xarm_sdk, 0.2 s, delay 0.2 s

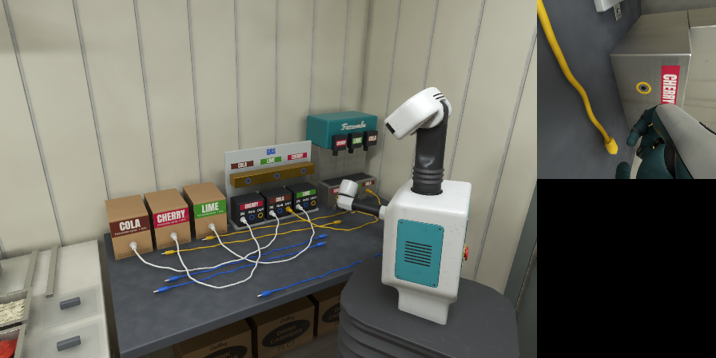R 375 -712 42, -43 -58 -69, 81 -59 -1, 11, tips 18 29 106, 17 66 108, 6 43 74, -10 40 66, -22 39 60. Base. Camera -53 824 753, 49 -80 -35, -86 -52 0
arm.set_servo_cartesian([374.9, -712.5, 42.2, -179.4, 46.4, 54.1])
arm.set_gripper_position(97)
arm.move_thumb(17.5, 28.5, 106.4)
arm.move_index(17.4, 65.5, 107.8)
arm.move_middle(6.3, 43.4, 74.4)
arm.move_ring(-10.1, 40.3, 66.4)
arm.move_little(-21.7, 39.1, 59.9)
base.move(0.0, 0.0, 0.0)

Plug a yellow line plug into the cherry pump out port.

arm.set_servo_cartesian([375.9, -721.9, 42.5, -179.2, 46.5, 55.7])
arm.set_gripper_position(99)
arm.move_thumb(17.5, 28.3, 106.5)
arm.move_index(17.9, 65.7, 107.9)
arm.move_middle(6.3, 43.5, 74.6)
arm.move_ring(-10.1, 40.3, 66.5)
arm.move_little(-21.4, 39.1, 60.0)
base.move(0.1, 0.1, 0.0)
